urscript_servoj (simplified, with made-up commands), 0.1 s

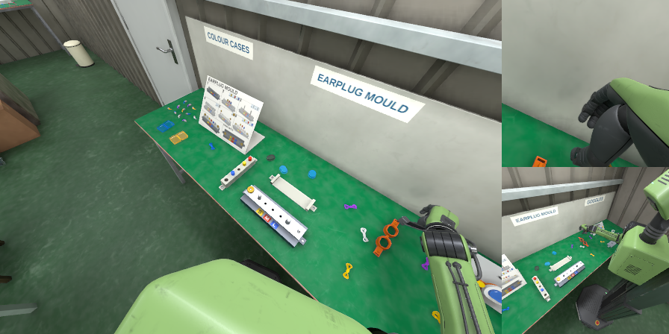R joints -2 42 102 -53 51, 528 -449 106, 33 -19 -93, 80 -46 38, 37, tips 15 21 124, 24 73 125, 6 73 125, -10 40 66. Torso joints 746. Base. Camera 117 28 691, 54 23 -81, 39 -92 0
servoj([-0.0394, 0.7318, 1.7835, -0.9163, 0.8880])
rq_move(157)
set_thumb([0.015, 0.021, 0.124])
set_index([0.024, 0.073, 0.125])
set_middle([0.006, 0.073, 0.125])
set_ring([-0.010, 0.040, 0.066])
set_torso([0.746])
set_base([0.000, 0.000, 0.0000])

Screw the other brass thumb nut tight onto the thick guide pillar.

servoj([-0.0389, 0.7465, 1.7614, -0.9060, 0.9032])
rq_move(152)
set_thumb([0.015, 0.020, 0.124])
set_index([0.024, 0.074, 0.125])
set_ring([-0.010, 0.040, 0.065])
set_base([0.000, 0.000, -0.0003])
